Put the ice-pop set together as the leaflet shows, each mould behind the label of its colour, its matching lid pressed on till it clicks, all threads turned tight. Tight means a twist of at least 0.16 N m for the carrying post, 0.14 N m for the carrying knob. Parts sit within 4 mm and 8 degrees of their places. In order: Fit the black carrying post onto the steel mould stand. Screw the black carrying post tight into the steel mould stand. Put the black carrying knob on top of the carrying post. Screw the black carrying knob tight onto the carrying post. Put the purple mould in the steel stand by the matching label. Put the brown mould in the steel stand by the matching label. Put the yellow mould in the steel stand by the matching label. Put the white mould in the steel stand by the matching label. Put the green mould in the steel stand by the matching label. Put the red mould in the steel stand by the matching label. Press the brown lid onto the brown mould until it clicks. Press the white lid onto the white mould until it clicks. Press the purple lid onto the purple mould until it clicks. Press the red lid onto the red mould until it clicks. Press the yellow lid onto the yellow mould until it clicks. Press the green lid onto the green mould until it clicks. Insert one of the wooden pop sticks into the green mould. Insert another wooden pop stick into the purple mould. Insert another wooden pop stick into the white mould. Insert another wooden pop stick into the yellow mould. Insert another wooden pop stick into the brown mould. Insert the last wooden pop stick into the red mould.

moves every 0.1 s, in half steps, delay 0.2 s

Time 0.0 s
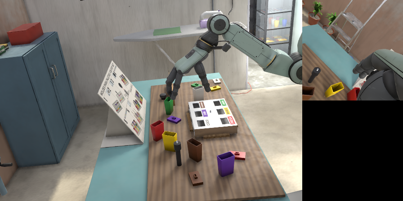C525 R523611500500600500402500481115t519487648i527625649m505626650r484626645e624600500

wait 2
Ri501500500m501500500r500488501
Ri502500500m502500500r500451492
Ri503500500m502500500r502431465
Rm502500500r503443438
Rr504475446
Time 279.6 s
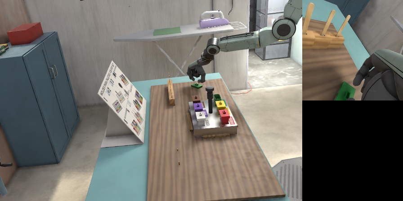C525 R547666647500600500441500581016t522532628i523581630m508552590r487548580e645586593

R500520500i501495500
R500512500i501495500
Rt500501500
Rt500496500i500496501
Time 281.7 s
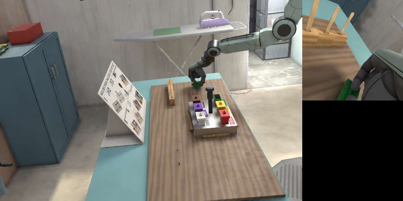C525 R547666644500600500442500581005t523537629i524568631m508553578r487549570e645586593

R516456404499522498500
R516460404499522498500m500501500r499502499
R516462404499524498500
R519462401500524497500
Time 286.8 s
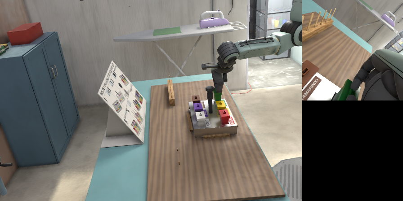C525 R562645568499600503502497600006t522537629i524569631m508554576r486552567e646586567

R500536500502500503500
R500538500
R500526500501500502500
R500514500
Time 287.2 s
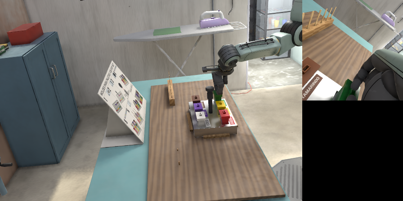C525 R562649568498600504502496600006t522537629i524569631m508554576r486552567e646586566

hold
hold
Rt500501499i501496498
Rt500501500i500499500
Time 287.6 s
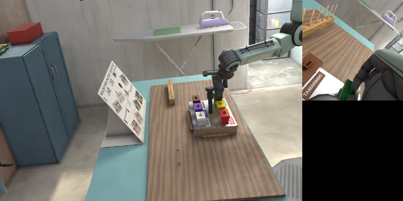C525 R562652568497600505502495600005t522537628i524569631m508554576r486552567e646586566

Rt500499500i500501500
hold
Rt500498500i500501500
Rt500498500i500501500
Rt500494500i499506500m500500501r500500501
R500498500t500491502i498512499m500499506r500498505
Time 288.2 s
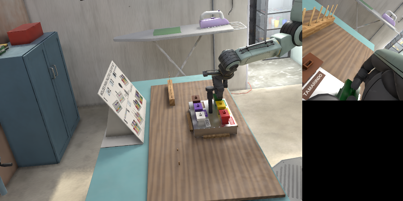C525 R562652568497600505502495600008t522535628i524570631m508554576r486552567e646586566

R500482500t500492501i498513499m500500507r500499506
R500464500t500495500i499506500m500500507r500499506
R500454500t500501499i500499500m500500506r501499506
R500458500t500504499m500499505r501498505
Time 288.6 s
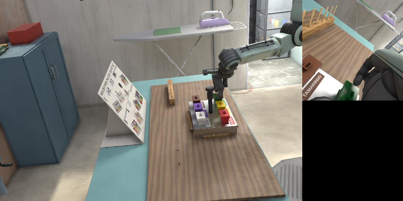C525 R562650568497600505502495600023t522527629i523583630m508554582r486551573e646586566

R500474500t500505500m500499504r500498504
Rt500504500
hold
Rm500500501r500500501
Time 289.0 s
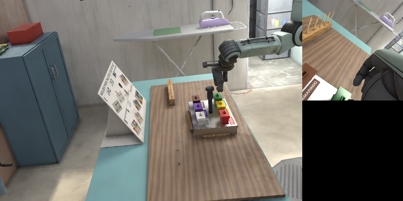C525 R562642568497600505502495600018t522530629i523581630m508553589r486548579e647586567

Ri500500501
Rt501498504i499504507
Rt501486516i497518517
Rt502469519i497533517
Rt498463513i499533509
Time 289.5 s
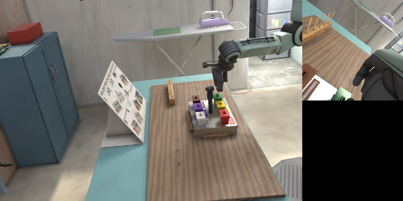C525 R562643568497600505502495600019t523530632i522584636m508553590r486548580e647586566

Rt498471503i500523500
Rt496485499
hold
hold
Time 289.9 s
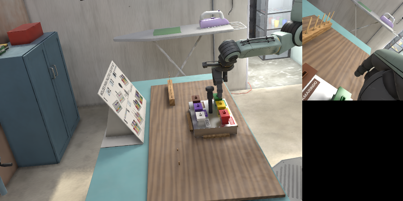C525 R562643568497600505502495600078t521490648i520623649m508553590r486548580e647586566

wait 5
R498500501t500503501i500498501
R493498511500494500500t501508501i500490502
R486494521500488500500t501511501i500486502
R478492533502484499500t500511500i500487500
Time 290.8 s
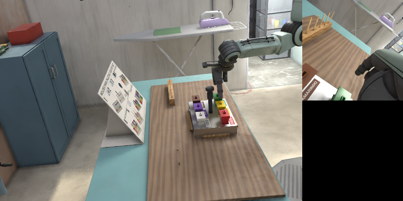C525 R562643568497600505502495600082t519488648i520624648m508553590r486548580e647586566

R469490542502478499500t500510500i500489500
R465488550500474500500t500510500i500490500
R464486554501472502500t500511500i500490500
R460486556501470502500t500511500i500490500
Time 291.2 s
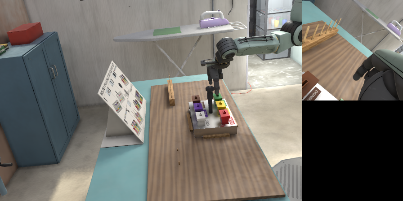C525 R557641574498600505490495599059t520502649i520607650m508553590r486548580e647587569

R462488558501470502500t500511500i500490500
R462490558501470502500t500510500i500489500
R462490555503470500500t500510500i500489500
R460490556502470503500t500510500i501489500
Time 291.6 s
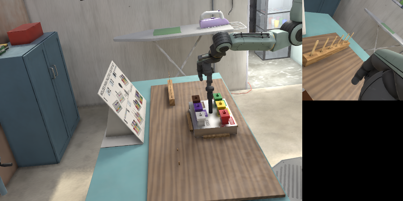C525 R548638587497600504468495595039t520515649i520594650m508553590r486548580e648588573

R460490556502470503500t500510500i500495500
R460492556501470502500t500510500i500495500
R460492556501470502500t500501499i500496499m500500499r500500499
R460494556502470503500t500504498i501490498m500500497r500501497
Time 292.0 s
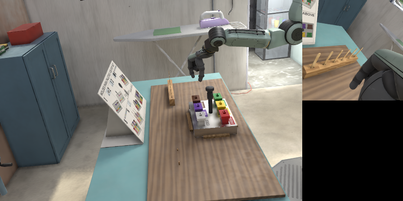C525 R540636599496600505447494585020t520528649i520581650m508553590r486548580e648588578

R460496556502470503500t500502500i500499500m500500501r501500500
R460498556501470502500t500501500i500501500m500500501r500500501
R460498556500470503500t500504500i500498500m500500499r500500499
R462502558500470503500t500500501i500501501m500500501r500500501
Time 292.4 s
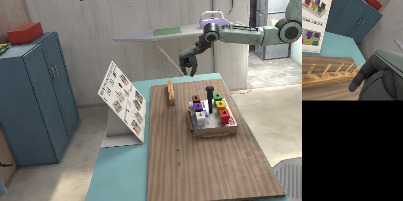C525 R531635612494600505429493571011t520533648i521575649m508552588r486549578e644586583

R462504558501470502500t500501500i500501500m500500501r500500501
R460504556501470502500t500499500i500502500
R462506555500470503500
R460508556500470503500
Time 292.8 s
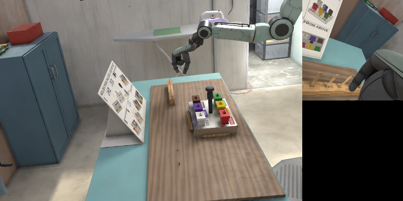C525 R522635624493600504415492552011t520535649i521577650m508552590r487548579e638583590

R460508556500472503500
R462506552501474504500
R467506546500476503500
R478510533501482502500
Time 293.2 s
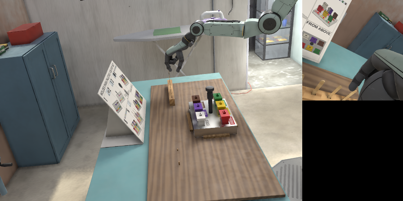C525 R514637637492600503406491532011t520534648i521577650m508553590r486548580e628577599

R486514518501490502500
R497512505
R500504500
hold
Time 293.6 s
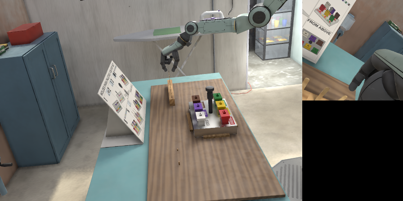C525 R508639644491600502402490519011t520534648i521577650m508553590r486548580e621570606

hold
R497514500t500502500i500499500
R497526500t500504500i500497500
R497530500
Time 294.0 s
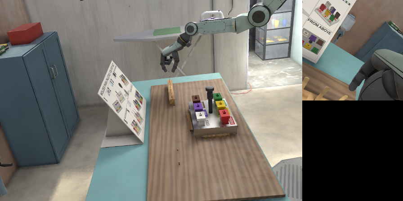C525 R508640644490599502402490519011t520534648i521577650m508553590r486548580e621570606

R497528500t500503500i500497500
R499518498500498500500t499503500i500497500
Ri500497500
Rt499503500i500497500
